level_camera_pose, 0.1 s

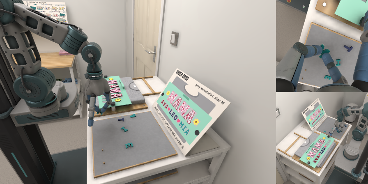R -171 401 549, 1 100 -1, 100 -1 -10, 6, tips 0 -12 158, 112 0 148, 0 13 158, -112 0 148. Base. Camera 507, 1 49 87, 100 -2 0
R457600387501600499600499490006t500500500i500500500m500500500r500500500 B500500500

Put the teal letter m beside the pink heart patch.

R455601404500600500591500458000t500504498m500494497
